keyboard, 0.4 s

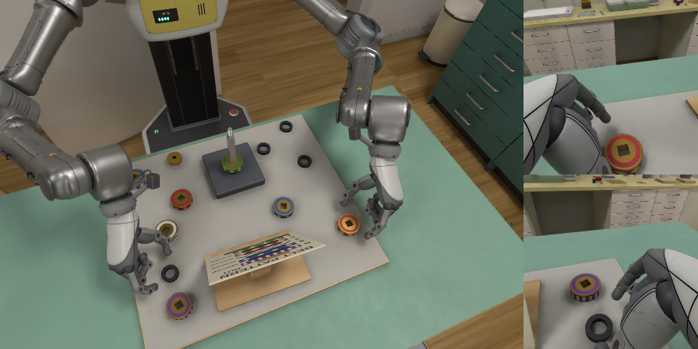R -183 698 210, 48 87 -12, -25 0 -97, 37, tips 13 14 127, 16 87 128, 7 47 80, -11 43 71. L 231 692 329, -43 87 -25, -50 0 86, 49, tips 11 -7 134, 16 -96 135, 7 -47 80, -11 -43 71. Base. Camera 1561, 2 84 53, 100 -3 0

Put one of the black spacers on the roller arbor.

R> d11 f22 s3 x9 thumb 1 1 -1 index 1 -6 -3
